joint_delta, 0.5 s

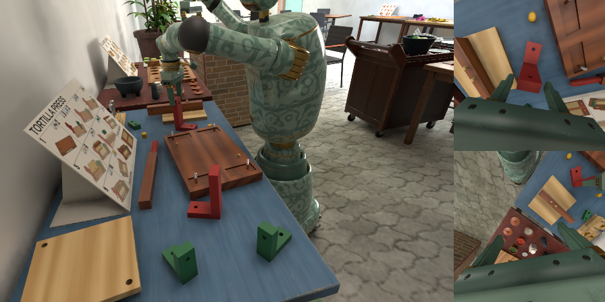R joints 154 54 -97 114 -101 138 -133, 373 -243 353, 0 0 -100, 57 82 0, 110. L joints 123 14 -106 98 135 -91 81, 480 19 132, 0 -1 -100, 42 91 -1, 62. Torso joints 222. Base. Camera 445 1053 483, -14 -85 -51, -98 18 -3

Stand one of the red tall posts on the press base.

L479498492503472516499460
